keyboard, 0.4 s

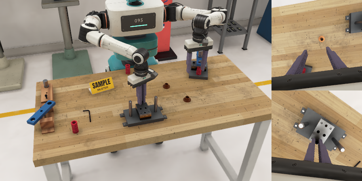R 15 899 1126, 1 100 0, -80 0 -60, 12. L 295 789 1244, 0 100 0, -97 0 -25, 68. Base. Camera 976, -1 59 80, 100 1 0

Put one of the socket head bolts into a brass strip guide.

R> f8 x4
